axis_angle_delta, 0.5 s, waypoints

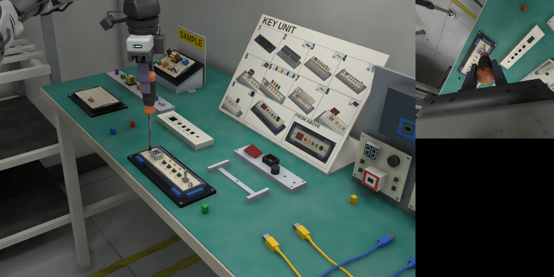R 565 -88 196, 2 -2 -100, 68 74 0, 31. Base. Camera 101 -936 602, 52 70 -49, 81 -59 2

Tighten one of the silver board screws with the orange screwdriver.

position: 0.0 0.0 0.6; rotation: -0.01 0.01 1.00 21.8; gripper: 2.2
